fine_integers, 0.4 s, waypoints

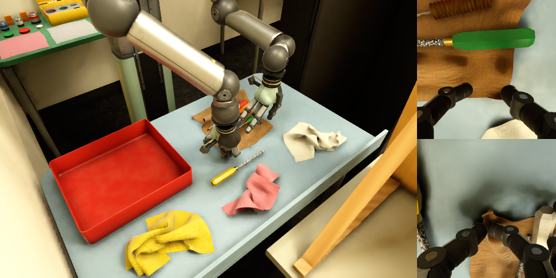R 490 -18 21, -17 20 -96, -98 -14 15, 0, tips 0 -8 145, 23 78 145, 0 8 148, -23 77 146. L 466 174 44, 0 -2 -100, 5 100 -2, 30, tips 0 25 144, 23 -102 129, 0 -23 146, -23 -99 132. Base. Camera 974 -440 714, -58 41 -70, 60 80 -2
48982,-1759,2089,-23070,20322,4142,0,0,-841,14548,2303,7776,14522,0,806,14813,-2303,7715,14569,46605,17442,4400,771,31372,-355,3016,0,2491,14447,2303,-10248,12905,0,-2295,14622,-2303,-9912,13223,0,0,0

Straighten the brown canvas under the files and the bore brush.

48983,-1743,2088,-23070,20326,4139,45,0,952,13654,2303,7729,14469,0,-2189,13114,-2303,7702,14577,46608,17566,1980,749,31372,-367,3041,0,2576,14471,2303,-10327,12877,0,-2366,14622,-2303,-10274,12856,-1,8,4
